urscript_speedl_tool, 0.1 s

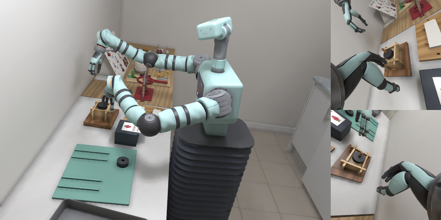R -313 623 1467, 2 99 14, -48 13 -87, 24, tips 13 21 105, 18 58 105, 4 57 105. L -197 701 1222, 0 100 1, 52 1 -85, 67, tips 13 0 104, 18 -79 105, 3 -80 105. Base. Camera 1710, 6 48 87, 99 -13 0

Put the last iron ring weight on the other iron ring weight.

speedl(in_tool([0.000, 0.000, 0.000, 0.00, 0.00, 0.00]), a=5) # right
rq_move(177) # right
set_thumb([0.000, 0.000, 0.000]) # right
set_index([0.000, 0.000, 0.000]) # right
set_middle([0.000, 0.000, 0.000]) # right
speedl(in_tool([-0.013, 0.228, 0.023, -0.01, -0.01, 0.53]), a=5) # left
rq_move(42) # left
set_thumb([0.000, 0.000, 0.000]) # left
set_index([0.000, 0.000, 0.000]) # left
set_middle([0.000, 0.000, 0.000]) # left
set_base([0.000, 0.000, 0.00])
